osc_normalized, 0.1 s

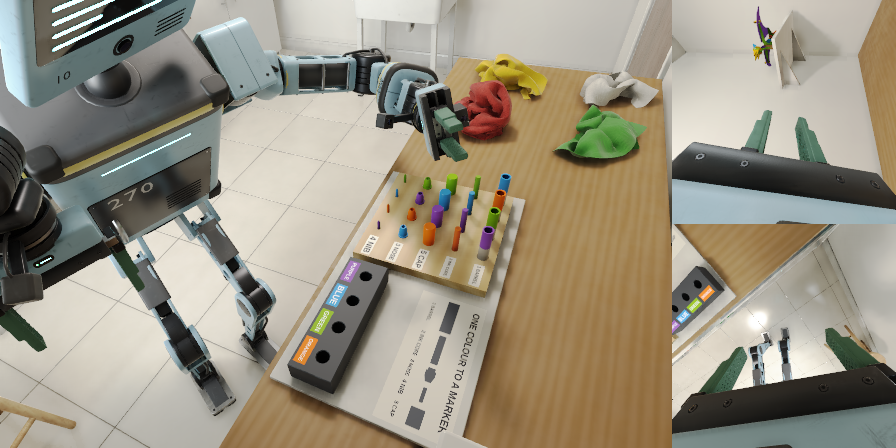R 461 -196 290, 0 0 -100, 0 -100 0, 110. L 599 320 329, 78 -57 26, 32 1 -95, 34. Base. Camera 910 -143 702, -58 42 -70, 66 75 -9

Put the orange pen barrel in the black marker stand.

[0.000, 0.000, 0.000, 0.000, 0.000, 0.000, -1.00, 0.120, 0.080, -0.092, -0.225, 0.228, 0.088, 0.38, 0.000, 0.000, 0.000]
